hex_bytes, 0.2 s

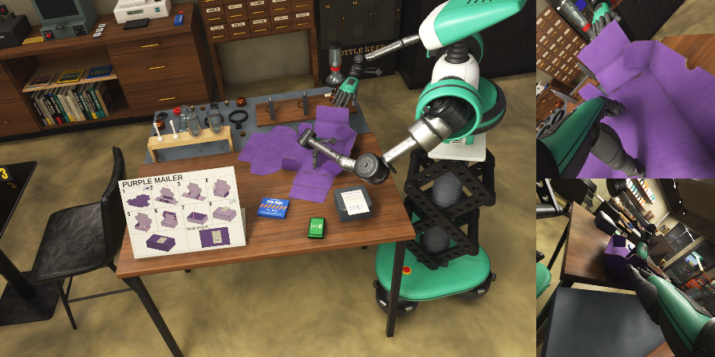R 232 1199 1749, -19 96 -20, -48 -27 -83, 33, tips 56 104 75, 27 144 97, 5 161 92, -18 142 102, -40 121 88. L 57 1254 1476, 0 100 3, -21 3 -98, 96, tips 15 12 122, 21 -106 124, 4 -107 125, -13 -107 122, -28 -104 102. Base. Camera 2069, -8 67 73, 99 12 0

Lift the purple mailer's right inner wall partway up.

7B594A7FA789805804A698008008008008008007E97EC81A800800800800800800800800800800800800000800800800800800800800800800800800800800800800800800800
